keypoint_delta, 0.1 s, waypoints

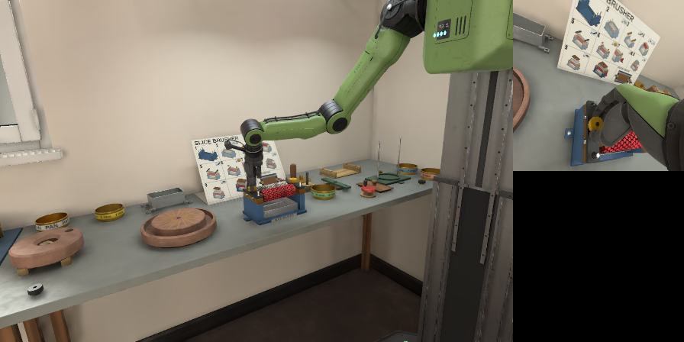R -33 314 1008, 1 99 -12, -1 12 99, 22, tips 14 28 124, 24 65 125, 6 65 125, -10 43 56. Base. Camera 438, -1 25 97, 100 5 0

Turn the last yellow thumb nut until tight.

R500500501500502512500498483t500501500i500499500m500499500r500500500 B500500500
